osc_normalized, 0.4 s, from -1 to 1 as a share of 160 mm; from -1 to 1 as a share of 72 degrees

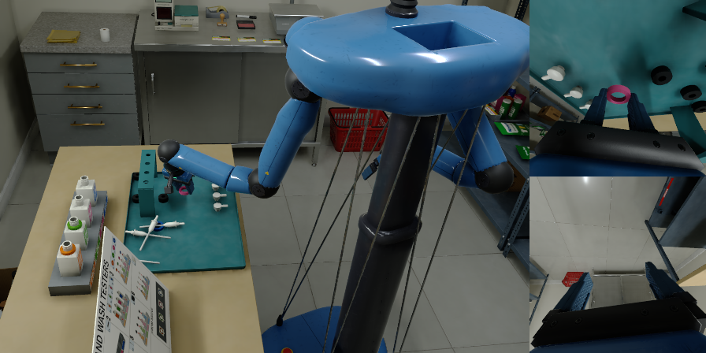R 211 -215 129, 52 0 -85, 0 100 0, 94. L 438 436 69, 28 -30 -91, 73 68 0, 38. Base. Camera -945 868 1160, 72 -39 -58, -43 -90 7

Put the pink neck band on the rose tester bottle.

[0.000, 0.000, 0.000, 0.000, 0.000, 0.000, -1.00, -0.004, 0.382, 0.484, -0.025, -0.003, 0.158, 0.99, 0.000, 0.000, 0.000]
